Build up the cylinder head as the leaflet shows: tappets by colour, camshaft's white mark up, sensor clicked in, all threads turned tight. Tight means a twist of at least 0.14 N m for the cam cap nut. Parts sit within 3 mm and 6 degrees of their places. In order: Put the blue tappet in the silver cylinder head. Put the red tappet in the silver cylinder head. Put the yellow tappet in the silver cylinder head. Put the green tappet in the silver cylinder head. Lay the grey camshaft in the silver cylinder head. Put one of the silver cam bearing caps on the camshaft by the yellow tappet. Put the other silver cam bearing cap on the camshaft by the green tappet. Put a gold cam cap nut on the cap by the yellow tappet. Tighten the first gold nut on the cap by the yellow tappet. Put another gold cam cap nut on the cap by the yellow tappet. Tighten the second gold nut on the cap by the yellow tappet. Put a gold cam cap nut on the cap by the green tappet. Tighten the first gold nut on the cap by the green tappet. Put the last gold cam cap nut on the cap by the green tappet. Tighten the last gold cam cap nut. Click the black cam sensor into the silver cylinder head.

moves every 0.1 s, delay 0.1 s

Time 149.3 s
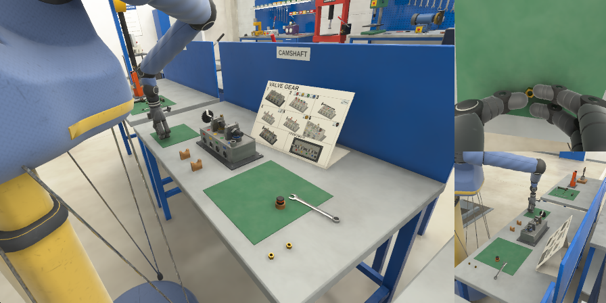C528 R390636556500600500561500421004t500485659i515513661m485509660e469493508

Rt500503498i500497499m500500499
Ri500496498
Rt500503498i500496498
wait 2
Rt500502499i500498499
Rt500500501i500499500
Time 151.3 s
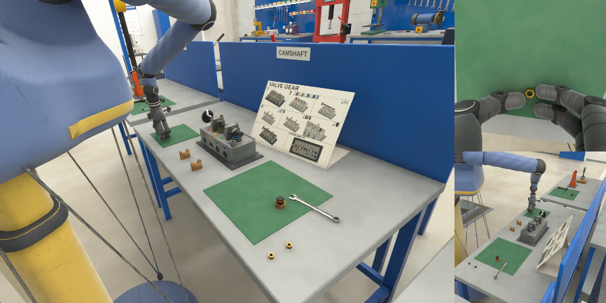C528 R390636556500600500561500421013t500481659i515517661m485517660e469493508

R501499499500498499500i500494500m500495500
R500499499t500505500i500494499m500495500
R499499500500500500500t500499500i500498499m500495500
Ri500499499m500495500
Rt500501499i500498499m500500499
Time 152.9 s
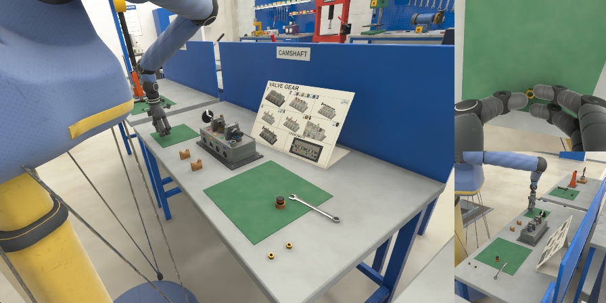C528 R392630555500600500566500425004t500485659i515513661m485509659e471489508

R539458475499479500500
R548458470499474500500
R552458467499470500500
R553459467499467500500
R552461467499465499500e543449473
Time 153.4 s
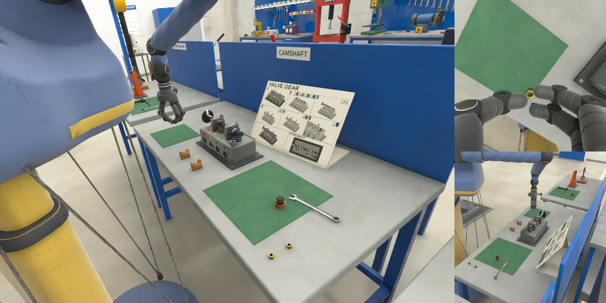C528 R415608541500600501592501461004t500485659i515513661m485509659e494466501

R554463467498464499500e542451469
R555464468498464500500e544452463
R558469468498466500500e544459459
R560474468499468499500e542464457
R559482470499473499500e540473457
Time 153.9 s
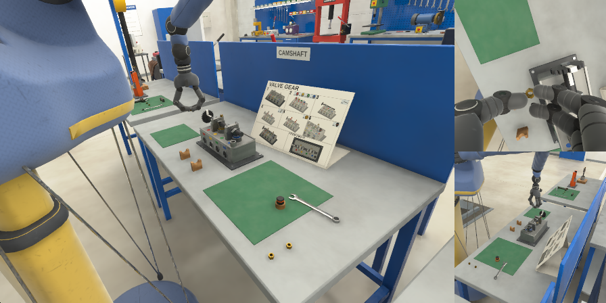C528 R449589523500600501596500529004t500485659i515513661m485509659e522436479

R552491474499479500500
R539503480499485500500e532504468
R525511487499490499500e527523478
R512516494499495499500
R503515498
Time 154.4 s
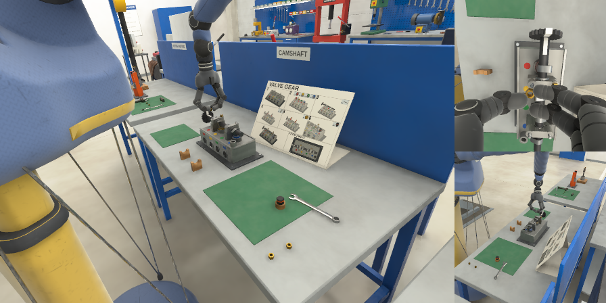C528 R467591514499600500585500552004t500485659i515513661m485509659e536437465

R498508500
R498502500
hold
hold
R499499499500496500500
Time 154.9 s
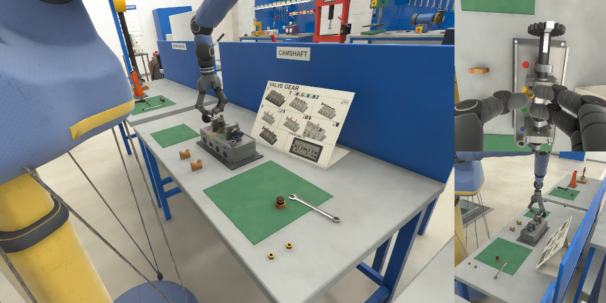C528 R468594514500600500585500552004t500485659i515513661m485509659e537441465

R499501500500491500500
R499504501500486500500
R500506501500484500500
R500507501500489500500
R499507500
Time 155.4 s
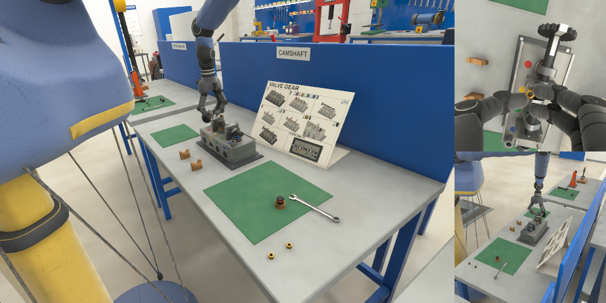C528 R468597515499600500572500569004t500485659i515513661m485509659e537441466

R498507499
R498506499500503499500
R497503499500520499500
R496500498501539500500e507512495
R496499498501549500500
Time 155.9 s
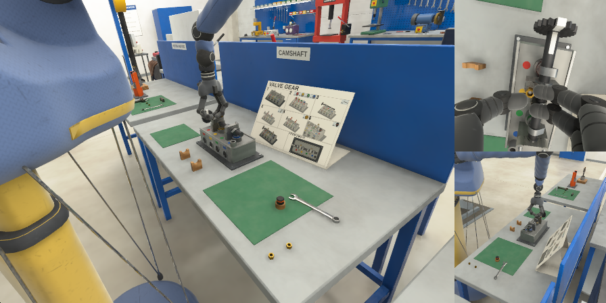C528 R468599515500600500584500555004t500485658i515513660m485509659e537444467

R496499499500551500500
R496499500500550500500
R496499501500549500500e507515495
R496499502500550500500e503514498
R496499502500550500500e505515496
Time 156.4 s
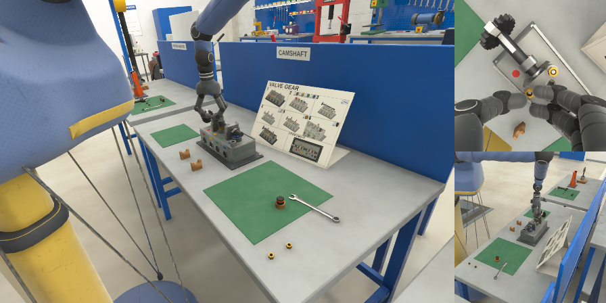C528 R466599514500600500591500458004t500484659i515513660m485509659e540453464

R497499502500550500500e506515495
R498499502500551500500
R498499503500549499500
R499499503500549499500
R499499503501550500500e504515495
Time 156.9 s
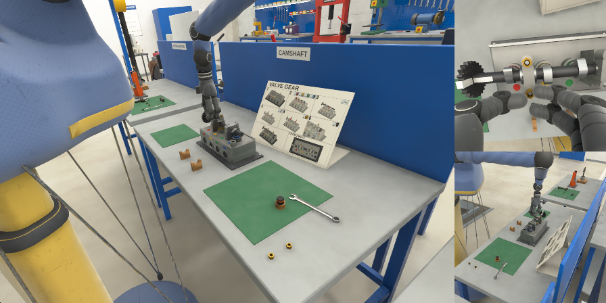C528 R465599516500600500523500403004t500484659i515513660m485509659e542461463

R500499502501550500500
R501499502500550500500
R501499502500550500500e504513496
R500500502500550500500
R500499502500549500500e503512496
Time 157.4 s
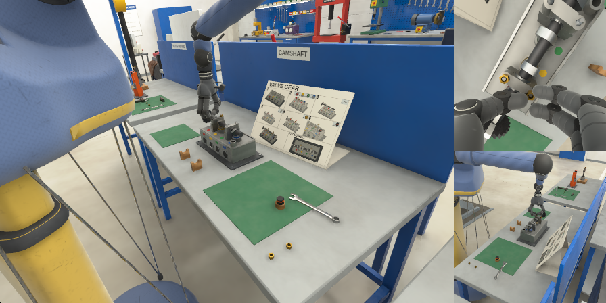C528 R466599517500600500444500417003t500485658i515513661m485509659e544466461

R500500501500549500500
R501499501501549500500
R501499501501549500500e505511493
R501500501500549500500
R501499501500550500500
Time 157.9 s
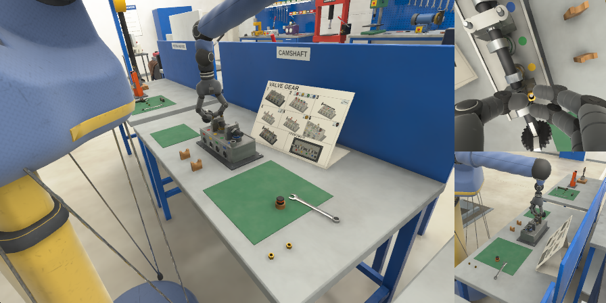C528 R467599517500600500400500502002t500486658i515513660m485509659e546474458

R502499501500550500500e504511493
R502500500501550500500t500501500i500495497
R502500500501549499500
R502500499500550499500e503513494
R502499499500550500500
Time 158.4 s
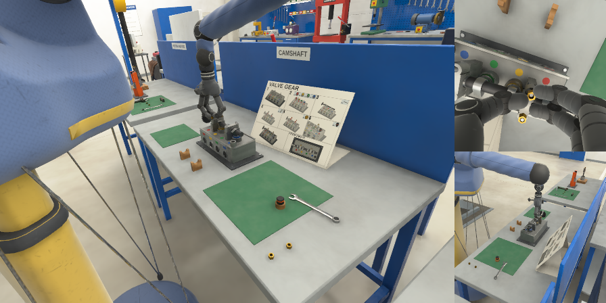C528 R468599517500600500433500574003t500486658i515513660m485509659e548479455

R502499498500550500500i500497498e504511492
R502499497500549500500t500501500i500499500
R501500497500548500500t500499500i500501500m500501500e503508494
R501500497501534500500t500497500i500502500m500503500
R500499498i500502500
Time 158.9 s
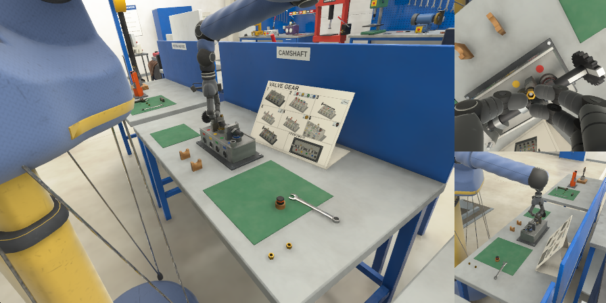C528 R469600516500600500515500599005t500485658i515515661m485510659e549484453

R499498499500503499500
hold
Ri500500499m500501500
Rt500501500
hold
hold
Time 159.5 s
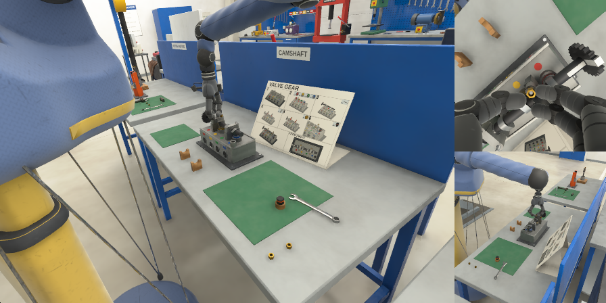C528 R469599516500600500521500598009t500483658i515517660m485513659e549484452

R498498500
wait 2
R498499500t500499500m500503500
hold
R498499500500492500500i500499500m500502501
R499499501500474500500m500501501
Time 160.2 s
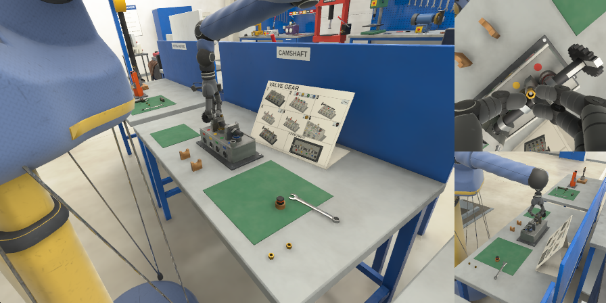C528 R469599516500600500520500598010t500483658i515517660m485515659e549484453

R499499503500458500500e500492502
R498498503500451500500
R497498503500450500500
R497499502499450500500e498492504
R497499502500451499500
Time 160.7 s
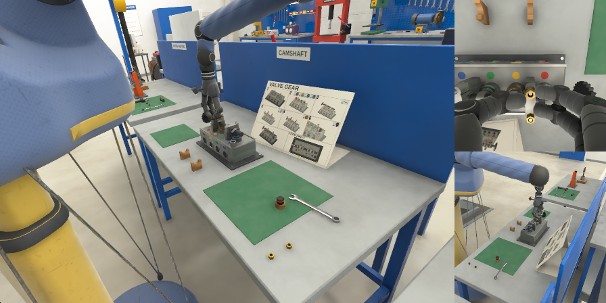C528 R468600517500600500444500583010t500483658i515516660m485516660e548481454

R496498502500451500500e497490505
R495499501500450500500e497490505
R496498500500451500500e497489505
R496499499500450500500e497489505
R496498499500451500500
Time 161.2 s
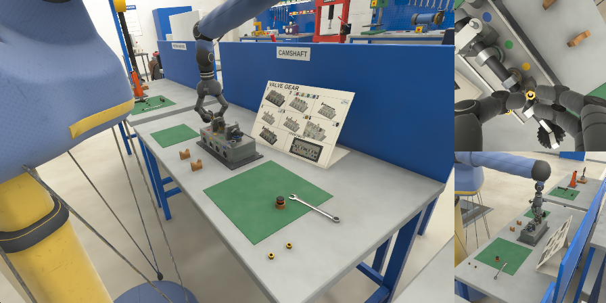C528 R467599518500600500400500507010t500483658i515516660m485516660e546475458

R495498499500451500500
R496498499500450499500
R496499497500451499500e497488505
R496499497500450500500e497486504
R497498497500451500500
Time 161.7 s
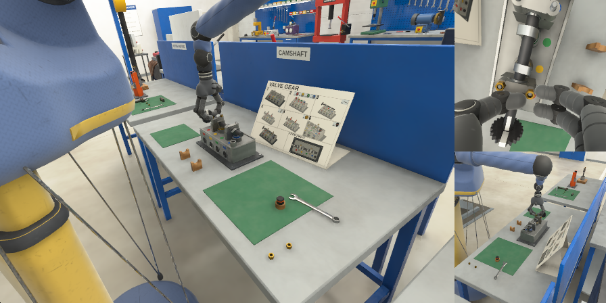C528 R465600517500600500433500426010t500483658i515516660m485516660e544469460

R498499497500451500500
R498499496500450500500
R499498496499451499500e498486503
R499499496499451499500e497484504
R499499497500451500500e496487503
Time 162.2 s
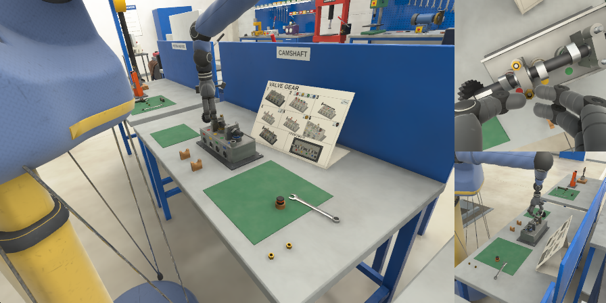C528 R465599516500600500517500402011t500482658i515516660m485516660e543462462

R500499497500450500500
R502498497500450500500
R502497498500450500500e499487500
R501499497499451500500
R501499499500451500500i500497500m500497500e496486503
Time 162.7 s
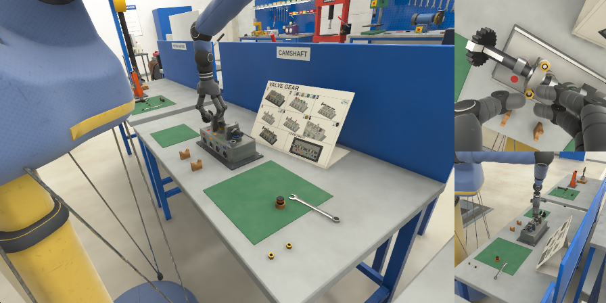C528 R466599514500600500593500462011t500482658i515516660m485516660e540453464

R502499499500450500500i500495500m500495500
R502498500500450500500i500495500m500495500
R502499500500451499500i500498500m500495500
R502499501500451500500i500500499m500495500e492486505
R501499501500459500500t500502499i500498499m500499499
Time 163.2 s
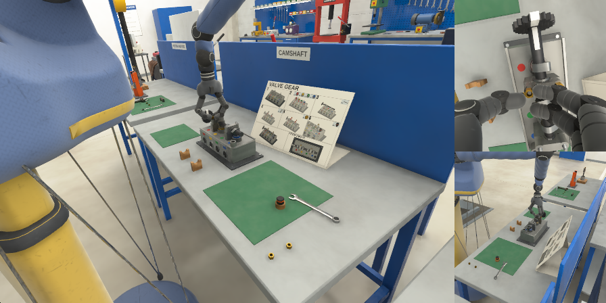C528 R468600515500600500587500550006t500482658i515513660m485509660e537445466

R499498500500495500500t500504498i500496498m500499498
R496498498500530500500t500508497i500493497m500497497
R496499498500546500500t500506497
R496499498500550500500t500506497m500497499e506517496
R496499499500550500500i500492496e507515495
